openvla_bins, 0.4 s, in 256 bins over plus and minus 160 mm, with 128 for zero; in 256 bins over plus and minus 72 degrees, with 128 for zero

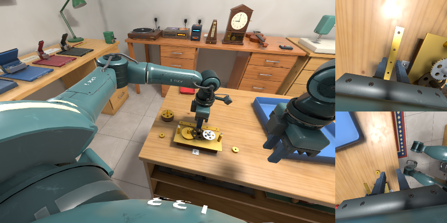R 273 106 358, 0 75 66, -21 65 -73, 30. L 135 57 588, 0 75 66, -25 64 -73, 26. Base. Head 38 42. Camera 446, 0 -75 -67

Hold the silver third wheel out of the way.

128 128 128 128 128 128 69 129 98 103 133 115 114 60 128 128 128 128 128
